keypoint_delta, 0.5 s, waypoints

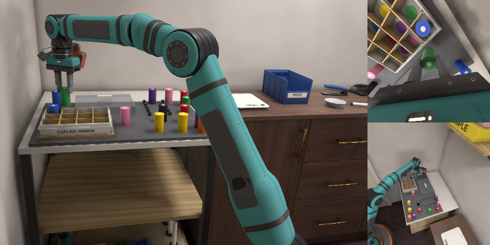R -419 357 1217, 0 100 0, -96 0 29, 34. Camera 481, 2 35 93, 100 -6 0

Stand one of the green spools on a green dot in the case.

R494471397491500495506500502
